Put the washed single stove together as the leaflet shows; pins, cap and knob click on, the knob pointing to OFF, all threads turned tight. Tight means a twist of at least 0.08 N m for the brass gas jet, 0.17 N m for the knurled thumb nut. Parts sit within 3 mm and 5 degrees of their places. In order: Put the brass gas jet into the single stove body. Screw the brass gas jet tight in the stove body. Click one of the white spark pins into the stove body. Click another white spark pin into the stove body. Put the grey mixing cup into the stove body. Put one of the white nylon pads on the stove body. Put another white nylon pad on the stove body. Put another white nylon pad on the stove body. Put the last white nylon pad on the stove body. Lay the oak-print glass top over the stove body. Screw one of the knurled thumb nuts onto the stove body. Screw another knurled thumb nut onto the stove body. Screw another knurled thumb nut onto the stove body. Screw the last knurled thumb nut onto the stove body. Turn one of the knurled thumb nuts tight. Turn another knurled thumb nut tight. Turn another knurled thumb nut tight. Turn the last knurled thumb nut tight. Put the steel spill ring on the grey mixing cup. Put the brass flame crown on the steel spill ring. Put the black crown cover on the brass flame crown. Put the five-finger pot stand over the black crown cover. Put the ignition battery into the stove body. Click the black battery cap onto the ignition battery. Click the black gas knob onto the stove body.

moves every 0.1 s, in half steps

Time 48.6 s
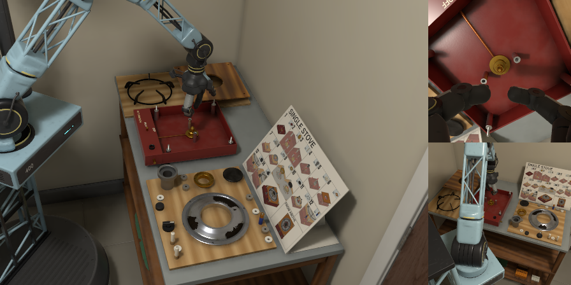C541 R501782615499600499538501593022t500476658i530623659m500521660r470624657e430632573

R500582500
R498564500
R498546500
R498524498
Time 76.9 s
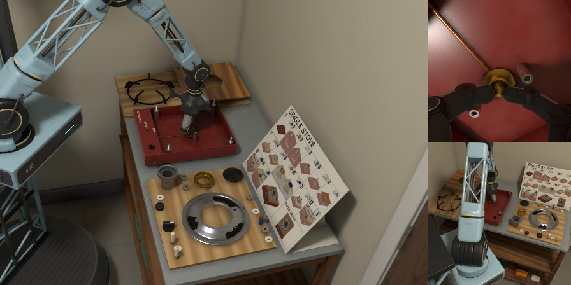C541 R501803615500600499549501587011t500481657i530617664m500515659r470611668e438643580

R500500498500602500500i500492506
R500502498502608500500i500492505r500498501
R500502498500608500500i500492505e470506551
R498500498500606500500i500493504
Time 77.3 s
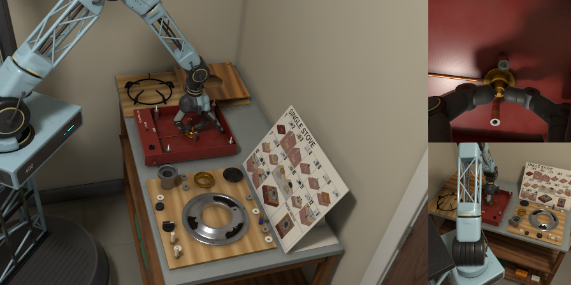C541 R502803615500600500597500525011t500481657i530606671m500515660r470608670e433644590

R498500500500606498500i500493504r500496502
R498502498500604498500
R498502500500594500500t500504498i500497501m500492496
R500502500500558500500t500501500i500502499m500497499r500502499
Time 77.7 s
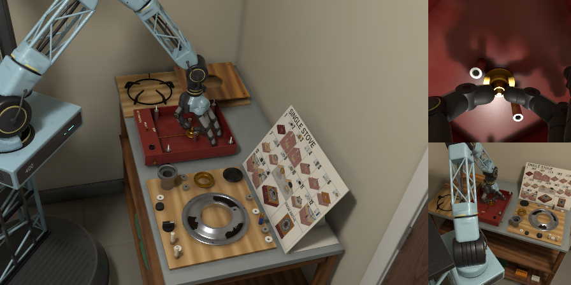C541 R502803615500600500587500450011t500481657i530600674m500516660r470605672e427646599

R500502500500522500500t500499500i500504498m500500501r500504498
Rm500501500
Rt500499500
Rt500498500m500501499
Rt500496500m500503500
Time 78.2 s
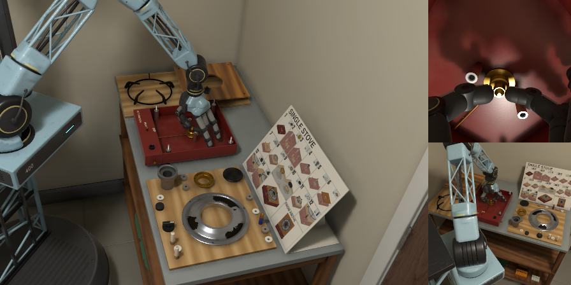C541 R501803615500600500581500442014t500480657i530603672m500517660r470609670e426646601

Rt500495500m500504500
Rt500497500m500504500
R500498498500486500500t500499500i500506496r500504497
R500498498500448500500i500513491m500501500r500510493
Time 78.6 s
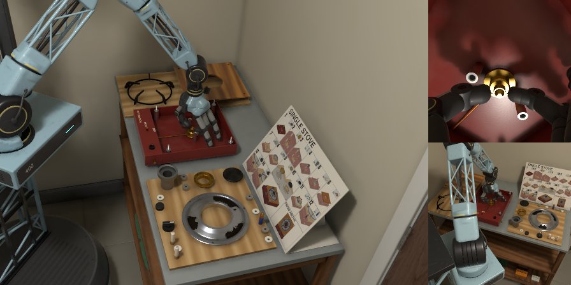C541 R501803615500600500584500445022t500476657i530605672m500521660r470609669e427646600

R500500500500414500500i500515490r500510492e519492469
R500500500500400500500i500514490r500510492
R500500502500398500500i500509493r500507494
R500498500500396500500i500506495r500505495
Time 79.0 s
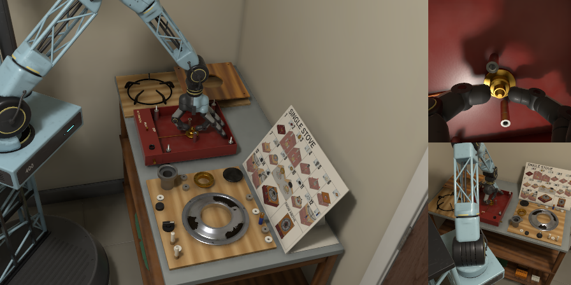C541 R501803615500600500599500513023t500476657i530620661m500522660r470621660e432644592

R500498500500394502500i500507493r500503497
R500500500500394502500i500502498
R502500500500394500500i500502498r500502499
R500500500500406500500t500502500i500502498m500498500r500503497
